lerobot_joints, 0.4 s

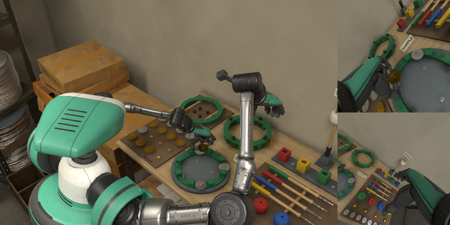R joints 132 59 -75 89 -94 98 -150, 536 -307 417, 0 0 -100, 100 0 0, 96, tips 15 -12 123, 21 106 124, 4 106 125, -13 107 122, -28 104 102. L joints 95 27 -87 93 55 -65 51, 598 -8 66, 0 1 -100, -94 35 1, 23, tips 16 -20 106, 16 -73 108, 6 -44 68, -10 -41 61, -21 -40 55. Torso joints 173. Base. Camera -223 -769 1107, 52 61 -60, 73 -68 -6
{"right_j1.pos": 131.8, "right_j2.pos": 58.8, "right_j3.pos": -74.8, "right_j4.pos": 89.1, "right_j5.pos": -94.2, "right_j6.pos": 98.4, "right_j7.pos": -150.5, "right_grip.pos": 100, "right_thumb_x.pos": 15.0, "right_thumb_y.pos": -12.0, "right_thumb_z.pos": 123.1, "right_index_x.pos": 21.1, "right_index_y.pos": 105.6, "right_index_z.pos": 124.2, "right_middle_x.pos": 4.0, "right_middle_y.pos": 106.3, "right_middle_z.pos": 125.3, "right_ring_x.pos": -12.5, "right_ring_y.pos": 106.7, "right_ring_z.pos": 121.6, "right_little_x.pos": -28.1, "right_little_y.pos": 104.4, "right_little_z.pos": 102.2, "left_j1.pos": 94.8, "left_j2.pos": 26.9, "left_j3.pos": -87.3, "left_j4.pos": 92.7, "left_j5.pos": 55.0, "left_j6.pos": -65.1, "left_j7.pos": 51.3, "left_grip.pos": 24, "left_thumb_x.pos": 16.4, "left_thumb_y.pos": -20.3, "left_thumb_z.pos": 106.3, "left_index_x.pos": 16.4, "left_index_y.pos": -72.9, "left_index_z.pos": 108.1, "left_middle_x.pos": 6.3, "left_middle_y.pos": -43.7, "left_middle_z.pos": 68.5, "left_ring_x.pos": -9.6, "left_ring_y.pos": -41.2, "left_ring_z.pos": 61.0, "left_little_x.pos": -21.3, "left_little_y.pos": -40.3, "left_little_z.pos": 54.8, "t1.pos": 173.0, "forward.pos": 0.0, "left.pos": 0.0, "turn_left.pos": 0.0}

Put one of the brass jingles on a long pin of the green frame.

{"right_j1.pos": 131.8, "right_j2.pos": 58.8, "right_j3.pos": -74.8, "right_j4.pos": 89.1, "right_j5.pos": -94.1, "right_j6.pos": 98.5, "right_j7.pos": -150.4, "right_grip.pos": 100, "right_thumb_x.pos": 14.9, "right_thumb_y.pos": -12.0, "right_thumb_z.pos": 123.1, "right_index_x.pos": 21.1, "right_index_y.pos": 105.6, "right_index_z.pos": 124.3, "right_middle_x.pos": 3.9, "right_middle_y.pos": 106.3, "right_middle_z.pos": 125.3, "right_ring_x.pos": -12.6, "right_ring_y.pos": 106.7, "right_ring_z.pos": 121.6, "right_little_x.pos": -28.2, "right_little_y.pos": 104.3, "right_little_z.pos": 102.2, "left_j1.pos": 94.5, "left_j2.pos": 16.2, "left_j3.pos": -86.2, "left_j4.pos": 77.3, "left_j5.pos": 55.7, "left_j6.pos": -62.5, "left_j7.pos": 46.8, "left_grip.pos": 21, "left_thumb_x.pos": 16.0, "left_thumb_y.pos": -21.2, "left_thumb_z.pos": 106.1, "left_index_x.pos": 16.6, "left_index_y.pos": -70.2, "left_index_z.pos": 107.4, "left_middle_x.pos": 6.3, "left_middle_y.pos": -43.7, "left_middle_z.pos": 68.4, "left_ring_x.pos": -9.7, "left_ring_y.pos": -41.3, "left_ring_z.pos": 61.0, "left_little_x.pos": -21.0, "left_little_y.pos": -39.8, "left_little_z.pos": 55.2, "t1.pos": 172.9, "forward.pos": 0.0, "left.pos": 0.0, "turn_left.pos": 0.0}
